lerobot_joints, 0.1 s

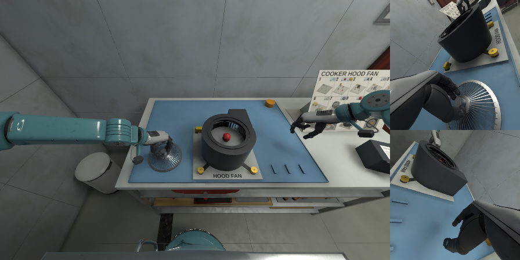R joints 52 68 -39 76 103 -69 -56, 512 -447 905, 0 0 -100, 63 78 0, 20, tips 15 22 124, 15 71 125, 6 43 74. L joints 98 49 -117 117 50 -35 44, 460 136 852, 0 0 -100, -70 71 0, 26, tips 15 -26 124, 24 -68 125, 7 -67 125. Torso joints 281. Base. Head 0 49. Camera 157 0 1333, 66 0 -75, 0 -100 0
{"right_j1.pos": 51.8, "right_j2.pos": 67.7, "right_j3.pos": -39.4, "right_j4.pos": 75.9, "right_j5.pos": 102.8, "right_j6.pos": -69.2, "right_j7.pos": -56.0, "right_grip.pos": 21, "right_thumb_x.pos": 15.1, "right_thumb_y.pos": 22.4, "right_thumb_z.pos": 123.8, "right_index_x.pos": 15.0, "right_index_y.pos": 71.0, "right_index_z.pos": 125.0, "right_middle_x.pos": 6.0, "right_middle_y.pos": 43.4, "right_middle_z.pos": 73.7, "left_j1.pos": 98.2, "left_j2.pos": 49.0, "left_j3.pos": -116.8, "left_j4.pos": 117.4, "left_j5.pos": 49.6, "left_j6.pos": -35.2, "left_j7.pos": 43.7, "left_grip.pos": 27, "left_thumb_x.pos": 15.1, "left_thumb_y.pos": -26.1, "left_thumb_z.pos": 124.0, "left_index_x.pos": 23.6, "left_index_y.pos": -68.0, "left_index_z.pos": 125.0, "left_middle_x.pos": 6.5, "left_middle_y.pos": -66.9, "left_middle_z.pos": 125.0, "t1.pos": 280.8, "forward.pos": 0.0, "left.pos": 0.0, "turn_left.pos": 0.0, "pan.pos": 0.0, "tilt.pos": 48.7}

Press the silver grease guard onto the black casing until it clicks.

{"right_j1.pos": 51.8, "right_j2.pos": 67.7, "right_j3.pos": -39.4, "right_j4.pos": 75.9, "right_j5.pos": 102.8, "right_j6.pos": -69.2, "right_j7.pos": -56.0, "right_grip.pos": 20, "right_thumb_x.pos": 14.6, "right_thumb_y.pos": 22.4, "right_thumb_z.pos": 123.8, "right_index_x.pos": 15.2, "right_index_y.pos": 70.7, "right_index_z.pos": 125.0, "right_middle_x.pos": 5.9, "right_middle_y.pos": 43.7, "right_middle_z.pos": 73.4, "left_j1.pos": 97.6, "left_j2.pos": 48.9, "left_j3.pos": -116.7, "left_j4.pos": 117.1, "left_j5.pos": 48.9, "left_j6.pos": -35.0, "left_j7.pos": 43.9, "left_grip.pos": 21, "left_thumb_x.pos": 15.1, "left_thumb_y.pos": -29.1, "left_thumb_z.pos": 124.0, "left_index_x.pos": 23.6, "left_index_y.pos": -64.9, "left_index_z.pos": 125.0, "left_middle_x.pos": 6.5, "left_middle_y.pos": -61.9, "left_middle_z.pos": 125.0, "t1.pos": 280.8, "forward.pos": -0.1, "left.pos": 0.0, "turn_left.pos": 0.0, "pan.pos": -0.2, "tilt.pos": 48.8}
